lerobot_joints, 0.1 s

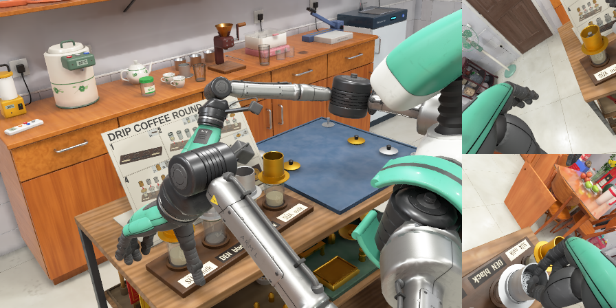R joints 104 3 -80 56 115 -76 -49, 535 134 163, 1 -1 -100, -20 98 -1, 3, tips 16 35 124, 16 61 125, 6 44 67, -10 41 60, -21 40 54. L joints 114 114 -69 124 98 -85 11, 349 447 243, 0 0 -100, -100 1 0, 96, tips 15 12 123, 21 -106 124, 4 -106 125, -13 -107 122, -28 -104 102. Torso joints 199. Base. Camera -84 818 685, 56 -70 -43, -80 -60 -7
{"right_j1.pos": 104.3, "right_j2.pos": 2.8, "right_j3.pos": -79.8, "right_j4.pos": 56.2, "right_j5.pos": 114.6, "right_j6.pos": -75.9, "right_j7.pos": -49.0, "right_grip.pos": 3, "right_thumb_x.pos": 16.2, "right_thumb_y.pos": 34.7, "right_thumb_z.pos": 124.3, "right_index_x.pos": 16.2, "right_index_y.pos": 60.6, "right_index_z.pos": 125.0, "right_middle_x.pos": 6.5, "right_middle_y.pos": 44.3, "right_middle_z.pos": 67.3, "right_ring_x.pos": -10.0, "right_ring_y.pos": 41.3, "right_ring_z.pos": 59.9, "right_little_x.pos": -21.1, "right_little_y.pos": 40.3, "right_little_z.pos": 54.4, "left_j1.pos": 114.2, "left_j2.pos": 113.9, "left_j3.pos": -68.6, "left_j4.pos": 124.0, "left_j5.pos": 97.9, "left_j6.pos": -84.6, "left_j7.pos": 11.1, "left_grip.pos": 100, "left_thumb_x.pos": 15.1, "left_thumb_y.pos": 12.0, "left_thumb_z.pos": 123.1, "left_index_x.pos": 21.1, "left_index_y.pos": -105.7, "left_index_z.pos": 124.2, "left_middle_x.pos": 4.0, "left_middle_y.pos": -106.3, "left_middle_z.pos": 125.3, "left_ring_x.pos": -12.5, "left_ring_y.pos": -106.8, "left_ring_z.pos": 121.6, "left_little_x.pos": -28.1, "left_little_y.pos": -104.4, "left_little_z.pos": 102.2, "t1.pos": 199.5, "forward.pos": 0.0, "left.pos": 0.0, "turn_left.pos": 0.0}

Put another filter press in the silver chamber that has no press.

{"right_j1.pos": 106.6, "right_j2.pos": 3.9, "right_j3.pos": -79.7, "right_j4.pos": 57.0, "right_j5.pos": 116.3, "right_j6.pos": -77.2, "right_j7.pos": -48.1, "right_grip.pos": 2, "right_thumb_x.pos": 16.4, "right_thumb_y.pos": 35.1, "right_thumb_z.pos": 124.1, "right_index_x.pos": 16.1, "right_index_y.pos": 60.4, "right_index_z.pos": 124.9, "right_middle_x.pos": 6.3, "right_middle_y.pos": 44.2, "right_middle_z.pos": 67.9, "right_ring_x.pos": -10.1, "right_ring_y.pos": 41.5, "right_ring_z.pos": 59.5, "right_little_x.pos": -20.5, "right_little_y.pos": 40.3, "right_little_z.pos": 54.9, "left_j1.pos": 114.1, "left_j2.pos": 114.0, "left_j3.pos": -68.7, "left_j4.pos": 124.1, "left_j5.pos": 97.9, "left_j6.pos": -84.6, "left_j7.pos": 11.1, "left_grip.pos": 100, "left_thumb_x.pos": 15.1, "left_thumb_y.pos": 12.0, "left_thumb_z.pos": 123.1, "left_index_x.pos": 21.1, "left_index_y.pos": -105.7, "left_index_z.pos": 124.2, "left_middle_x.pos": 4.0, "left_middle_y.pos": -106.3, "left_middle_z.pos": 125.3, "left_ring_x.pos": -12.5, "left_ring_y.pos": -106.8, "left_ring_z.pos": 121.6, "left_little_x.pos": -28.1, "left_little_y.pos": -104.4, "left_little_z.pos": 102.2, "t1.pos": 200.1, "forward.pos": 0.0, "left.pos": 0.0, "turn_left.pos": 0.0}
